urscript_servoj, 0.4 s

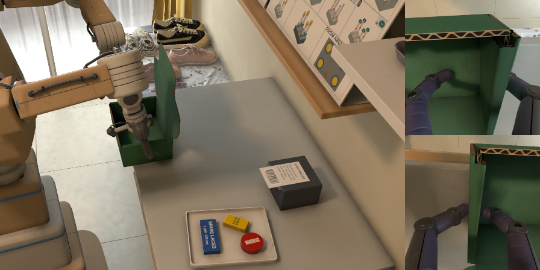R joints 103 9 -121 102 -58 -7 96, 403 -128 884, 21 2 -98, 7 100 3, 7, tips 0 -11 143, 0 12 143. L joints 93 -1 -111 85 -69 -9 82, 413 64 870, 22 0 -98, 8 100 2, 61, tips 0 39 146, 0 -38 147. Torso joints 525. Base. Camera 137 -1188 1873, 29 71 -65, 93 -36 2
servoj([1.7937, 0.1635, -2.1142, 1.7875, -1.0210, -0.1143, 1.6686]) # right
rq_move(242) # right
set_thumb([0.000, -0.011, 0.143]) # right
set_index([0.000, 0.012, 0.143]) # right
servoj([1.6210, -0.0240, -1.9305, 1.4922, -1.2063, -0.1576, 1.4381]) # left
rq_move(133) # left
set_thumb([0.000, 0.039, 0.146]) # left
set_index([0.000, -0.038, 0.147]) # left
set_torso([0.525])
set_base([0.000, 0.000, 0.0000])

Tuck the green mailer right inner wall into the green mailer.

servoj([1.7930, 0.1631, -2.1144, 1.7877, -1.0207, -0.1152, 1.6687]) # right
rq_move(255) # right
set_thumb([0.000, -0.002, 0.140]) # right
set_index([0.000, -0.002, 0.138]) # right
servoj([1.6077, -0.0527, -1.9492, 1.4574, -1.2137, -0.1582, 1.4366]) # left
rq_move(113) # left
set_index([0.000, -0.048, 0.149]) # left
